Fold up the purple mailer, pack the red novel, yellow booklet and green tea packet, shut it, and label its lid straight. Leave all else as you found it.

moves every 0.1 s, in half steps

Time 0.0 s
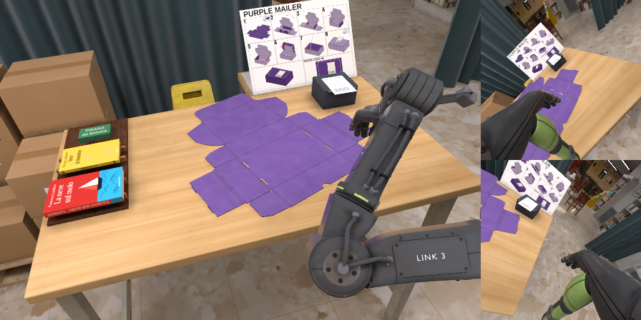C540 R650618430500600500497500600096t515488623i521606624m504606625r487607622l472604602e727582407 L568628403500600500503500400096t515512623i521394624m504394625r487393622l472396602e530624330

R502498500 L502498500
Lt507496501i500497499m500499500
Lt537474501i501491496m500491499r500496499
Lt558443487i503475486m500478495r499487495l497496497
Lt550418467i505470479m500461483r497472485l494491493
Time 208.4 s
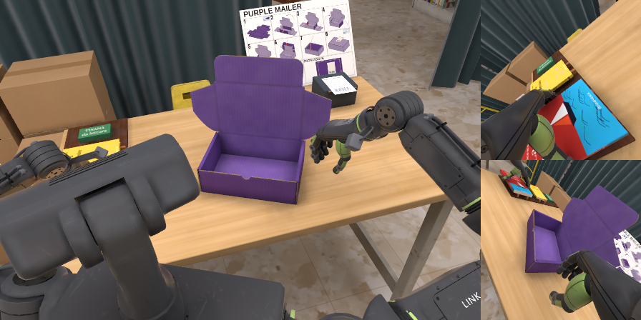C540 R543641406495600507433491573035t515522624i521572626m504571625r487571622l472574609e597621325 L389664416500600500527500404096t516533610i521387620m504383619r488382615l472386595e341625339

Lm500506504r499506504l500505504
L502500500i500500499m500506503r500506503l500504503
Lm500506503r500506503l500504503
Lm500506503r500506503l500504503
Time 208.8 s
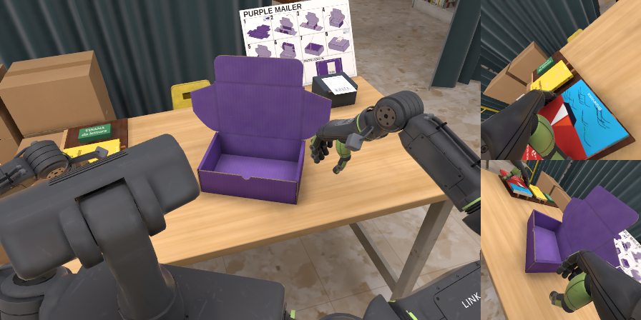C540 R543641406495600507433491573035t515522624i521572626m504571625r487571622l472574609e597621325 L390664416500600500527500404096t515533610i521388620m504390624r487390620l472391599e341625340

Lm500505502r500505502l500506504
Li500498500m500506501r500501500l500505503
Lt500493504i500502501m500502500r500501500l500501501
Lt500485508i500508502m500504500r500503501
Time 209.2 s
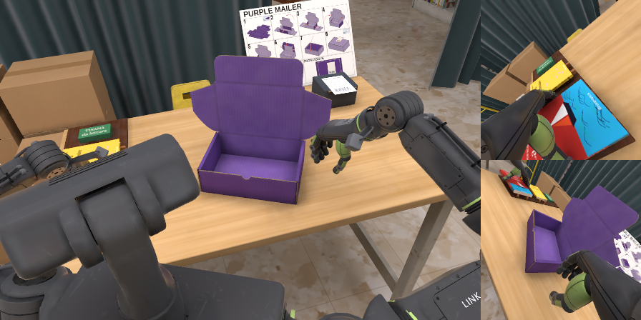C540 R543641406495600507433491573035t515522624i521572626m504571625r487571622l472574609e597621325 L390664416500600500527500404096t516532611i521386620m504394625r487393621l471395602e341625340

Lt499479511i500512504m500507501r500505501
Lt498484507i500510503m500511501r501505501l501503502
Lt496487505r501506502
Li500510503r501505501
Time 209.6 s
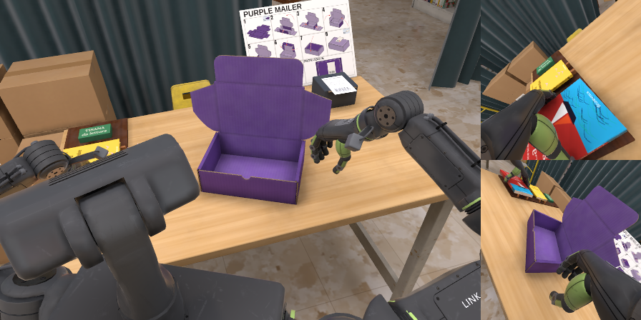C540 R543641406495600507433491573035t515522624i521572626m504571625r487571622l472574609e597621325 L390664416500600500526500404096t517524617i521389620m504392625r487392621l472394602e341625340

Lt496489503
Lt495490503m501512501r500506502l501504502
hold
Lt494492503
L500496498t493492503r501507502l501502501
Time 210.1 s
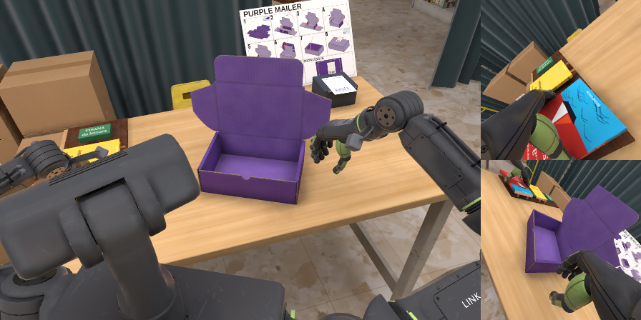C540 R543641406495600507433491573035t515522624i521572626m504571625r487571622l472574609e597621325 L390664416500600500527500404096t517524617i521390620m504392625r487392621l472395602e341625340

L500486498t493492502
L500474498t493492502m501512502r501507502
L500464500
L500456498
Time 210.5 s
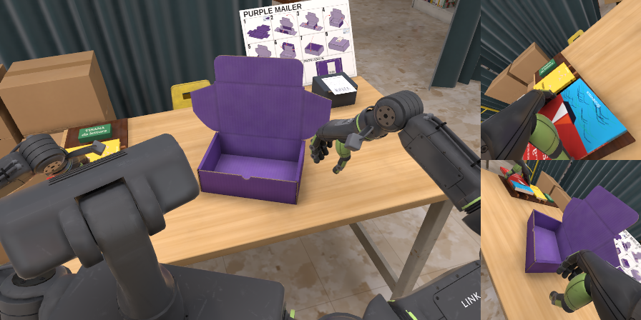C540 R543641406495600507433491573035t515522624i521572626m504571625r487571622l472574609e597621325 L389659416500600500527500404096t516523617i521390620m504392625r488392621l472395601e342625340

L502452498
L502460498t494494502i500510504r501509502
hold
hold
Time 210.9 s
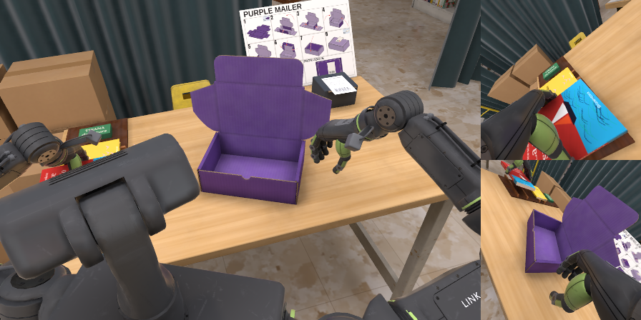C540 R543641406495600507433491573035t515522624i521572626m504571625r487571622l472574609e597621325 L389653416500600500527500404096t516524617i521389621m504393625r488393621l472395601e342626342

hold
Lt495493502i500512503m501512501r500508502l499503502
R508500495502510500500 L513482509500506500500
R523502488502528502500 L539454526500520500500
R536504480504542504500 L566440537500532500500
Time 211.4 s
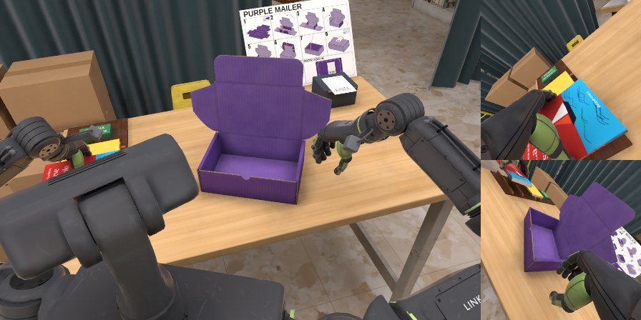C540 R545641405495600508440491579035t515522624i521572626m504571625r487571622l472574609e599621322 L393649419500600500521500402096t516524617i521391621m504393625r487393621l472395602e344627347

R540504478504548504500 L586448537500536502500t495493502i500510503m501513501r501508502l500504502e546510590
R538504478504550504500 L596464530500536502500e551508585
R536504478504548502500 L599472526500536500500e557504579
R530504481502540502500 L601482524500532500500l500502501
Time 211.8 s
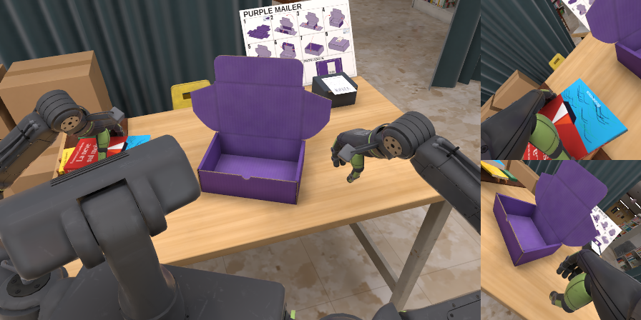C540 R554643401497599513472487595035t515522624i521572626m504571625r487571622l472574609e602622312 L413642427500600499493499400096t517524617i521390621m504393625r488393621l472396602e355630366

L603486521502522500500
L605496519502514500500
R500498500500500500500 L605496519502510500500
L604496515500510500500
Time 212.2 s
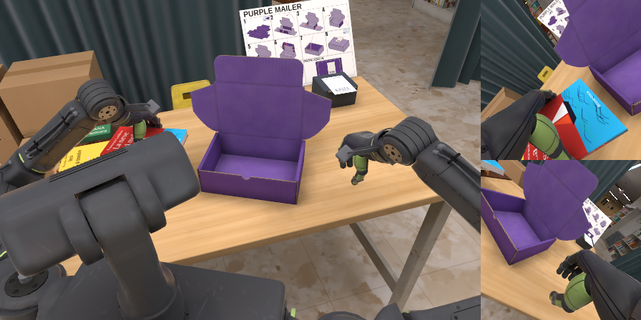C540 R555643400497599514481486597035t515522624i521572626m504571625r487571622l472574609e602621310 L435641432500600500481500402096t517524617i521390621m504393625r488393621l472395602e371630381

L605496507500508500500
L604496499502506500500
L603496489
L603496481e582486532
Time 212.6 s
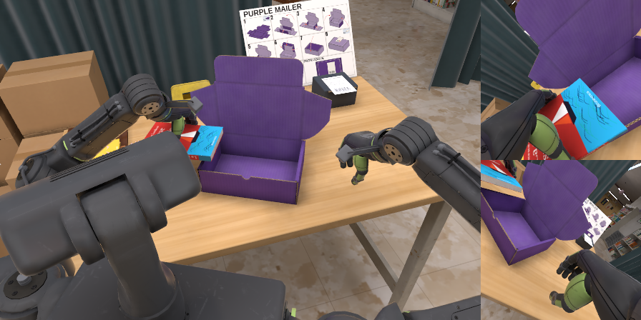C540 R556643400497599514481486597035t515522624i521572626m504571625r487571622l472574609e602621310 L458641433499600500476500403096t517524617i521390621m504393625r488393621l472395602e389629391

L604496477500500498500e581484526
L602498479
L605500481
L603508485t494493502i501510503m501512501l501501501
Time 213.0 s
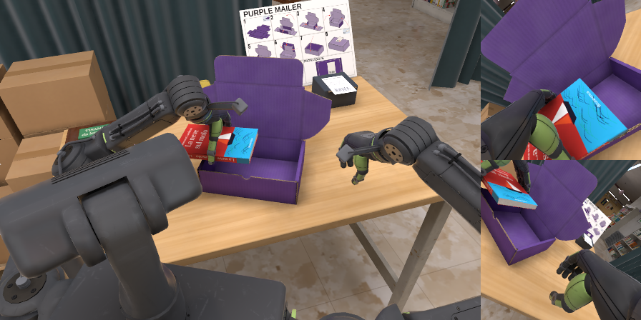C540 R556643400497599514481486597035t515522624i521572626m504571625r487571622l472574609e602621310 L481641429500600500476500403096t517524617i521390621m504393625r488393621l472395602e408626396

L602514493
L580516498e566488499
L540508498l500504502e530484499
Le504494500
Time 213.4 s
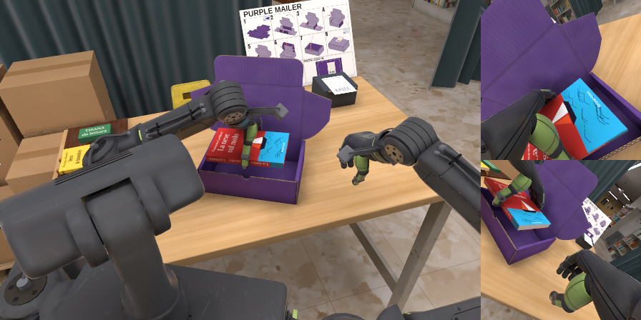C540 R556643400497599514481486597035t515522624i521572626m504571625r487571622l472574609e602622310 L498645429499600500476500403096t517524617i522390621m505393625r488393621l473395602e422624396

hold
L496498500l500501501
hold
hold
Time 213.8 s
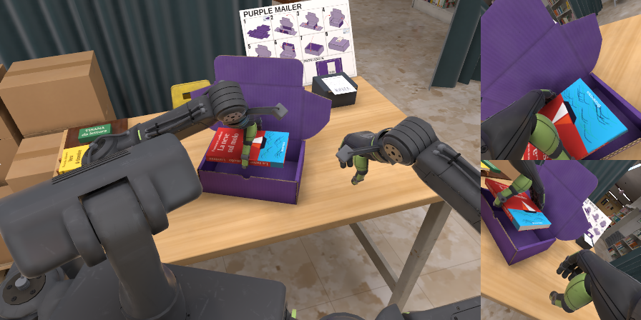C540 R556643400497599514481486597035t515522624i521572626m504571625r487571622l472574609e602621310 L498644429500600500476500403096t517524617i522390621m505393625r488393621l473395602e422624396

Ll500504502
hold
R496496498 L494494499
R494496499 Lt495492502l500501501
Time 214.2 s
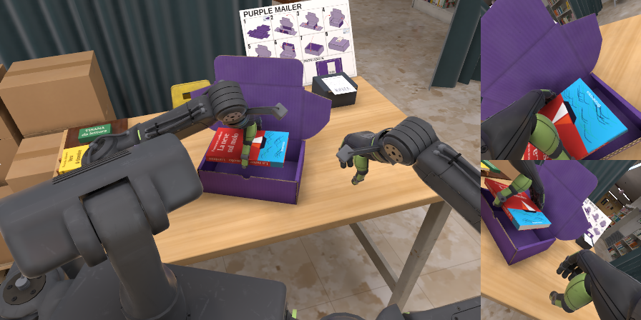C540 R556643400497599514481486597035t515522624i521572626m504571625r487571622l472574609e602621310 L498644429500600500476500403096t517524617i522390621m505393625r488393621l473396602e422624396

L496496496
hold
Ll500504502
L498496500
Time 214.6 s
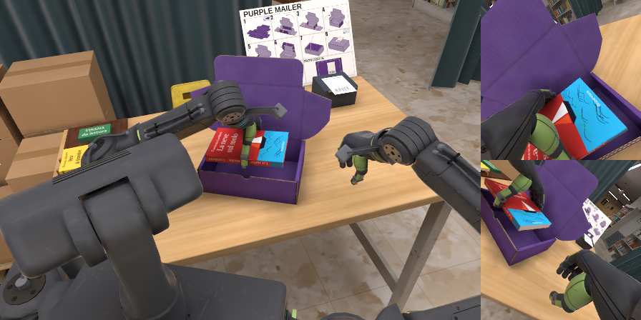C540 R555643400497599514481486597035t515522624i521572626m504571625r487571622l472574609e602621310 L497644429500600500476500403096t517523617i521390620m505393625r488392621l473396602e421624396

L507502507e506492499
L515510512i500511504l500501501e510482499
L513524511e504492500
L505536506
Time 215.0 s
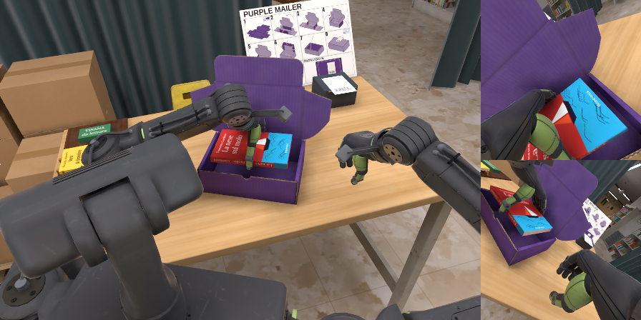C540 R555643400497599514481486597035t515522624i521572626m504571625r487571622l472574609e602621310 L500648431500600500476500403096t517523617i521389620m505393625r488392621l473395602e422622396

R498498498 L498548502t494493502i500512504l500504502
L498558498
L498560496
L498558496l500502501
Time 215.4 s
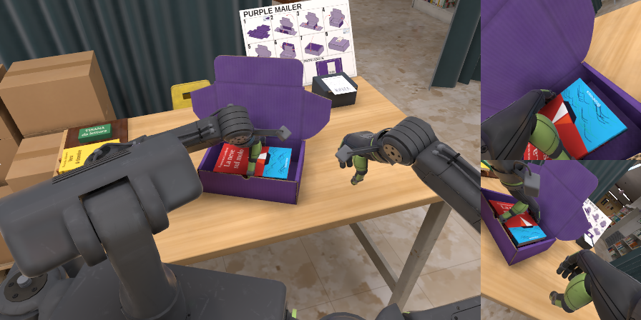C540 R555643400497599514481486597035t515522624i521572626m504571625r487571622l472574609e602621310 L500661431500600500476500403096t517523617i521389621m505393625r488393621l472396602e421629396

L498546498
L498532498
L498514496
L498504498
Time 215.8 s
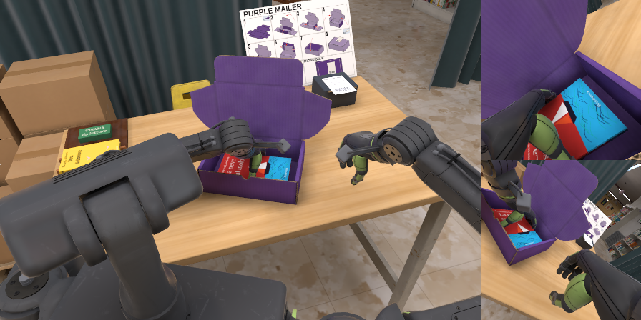C540 R555643400497599514481486597035t515522624i521572626m504571625r487571622l472574609e602621310 L500668431500600500476500403096t517523617i521389621m505393625r488393621l472395602e420634396

hold
L498496498
L498496498t495492504i500510503m500510501r500506502l500502501
L498494498t499498502i500504502m500504501r500502501l500501500
L498488498t500500499i500499500m500499500r500499499l500499499
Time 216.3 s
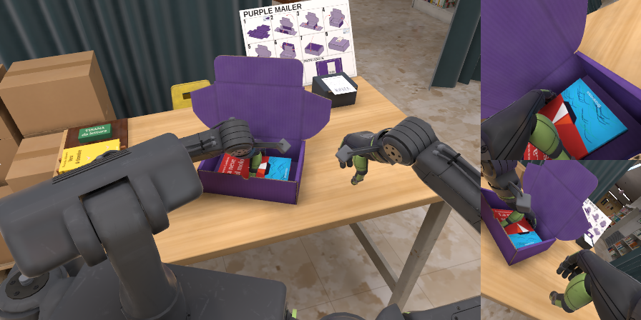C540 R555643400497599514481486597035t515522624i521572626m504571625r487571622l472574609e602621310 L500668431500600500476500403096t517526617i521390621m505393625r488392621l473396602e420634396

L496462498t505501498i500497498m500497498r500497498l500497498
L492434497t500502498i500497498m500496498r500496498e504460504
Re500500500 L481402490t498500500i500497499m500492495r500492495l500493495e496446504
L464384484t498499500i500498499m500492494r500492495l500493495e484438500
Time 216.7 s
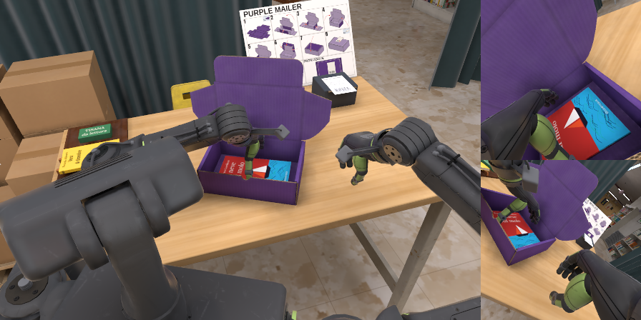C540 R555643400497599514481486597035t515522624i521572626m504571625r487571622l472574609e602622310 L498655430500600500476500403096t519525616i521385619m505387623r488387618l473392599e420627396

Re500496500 L424408482t498499500m500495496
L382456488t498499500i500499499
L360478505l499499499
L359492517
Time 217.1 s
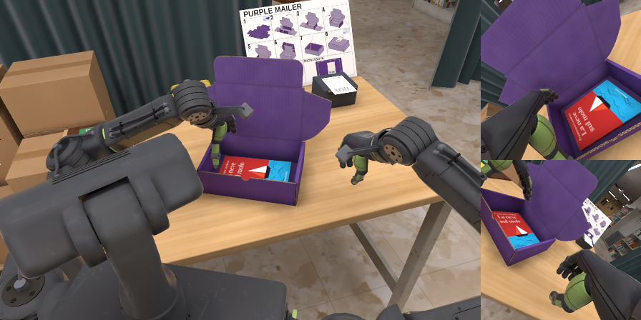C540 R555643400497599514481486597035t515522624i521572626m504571625r487571622l472574609e602621310 L477642428501600500476501403096t516524616i521384618m505382619r488382615l472386595e401622395

L364492526i500499500
L365492532
L363494535500496502500
L363494535500492502500
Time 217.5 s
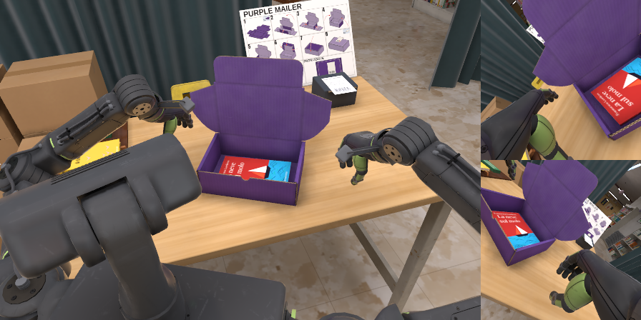C540 R555643400497599514481486597035t515522624i521572626m504571625r487571622l472574609e602622310 L448640434500600500477500403096t516524616i522383618m505382619r488382615l472385594e378625386

L365496534500488500500e420504448
L365498534500486500500e428500447
L365504536500480500500e440502448
L367510540500474500500e451504455
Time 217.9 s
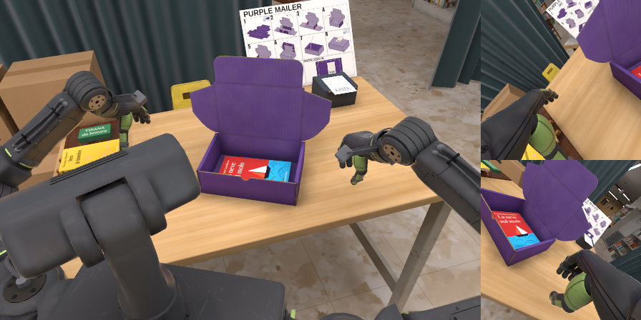C540 R555643400497599514481486597035t515522624i521572626m504571625r487571622l472574609e602621310 L418641442500600500488500401096t516524616i522383618m505382619r488382615l472385594e363626375

L369514540500470500500e462504460
L371518540500468500500e470506467
L377534539500464500500e475508470
L389552536500460500500e481512476
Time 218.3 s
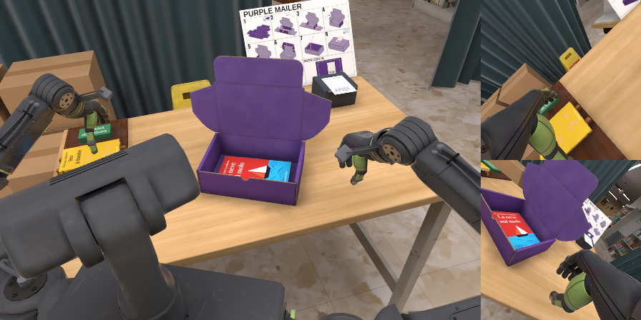C540 R555643400497599514481486597035t515522624i521572626m504571625r487571622l472574609e602622310 L390646450500600500512500401096t516524616i522383618m505382619r488382615l472385594e356627367

L430540521500472500500
L475514507
hold
hold
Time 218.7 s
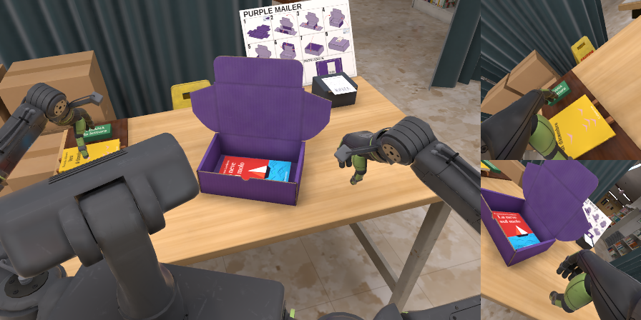C540 R555643400497599514481486597035t515522624i521572626m504571625r487571622l472574609e602621310 L380651453500600500524500403096t516524616i522383618m505382619r488382615l472385594e354628365

hold
hold
L504498498
L506498497
hold
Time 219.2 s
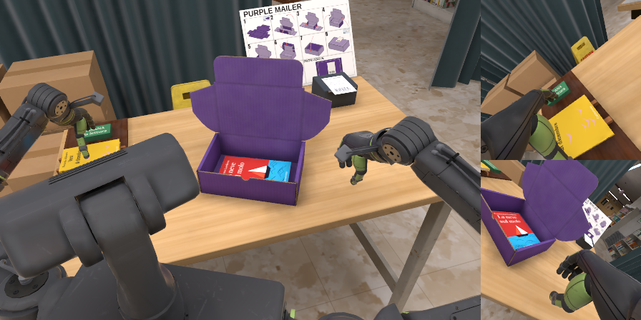C540 R555643400497599514481486597035t515522624i521572626m504571625r487571622l472574609e602621310 L381651452500600500524500403096t516524616i522383618m505382619r488382615l472385594e354628365

hold
L502496500
hold
L500508500
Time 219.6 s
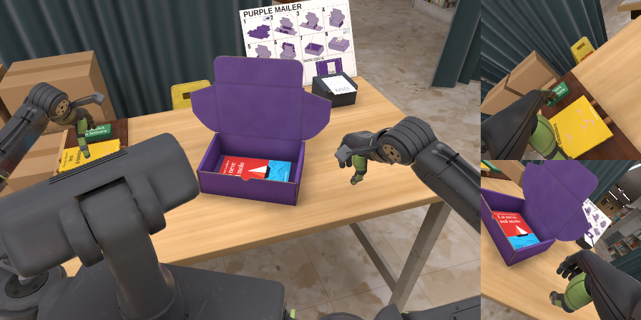C540 R555643400497599514481486597035t515522624i521572626m504571625r487571622l472574609e602621310 L381651453500600500524500403096t516524616i522383618m505382619r488382615l472385594e355628366

L496540502
L494564505500498500500
L496562502
L500542500
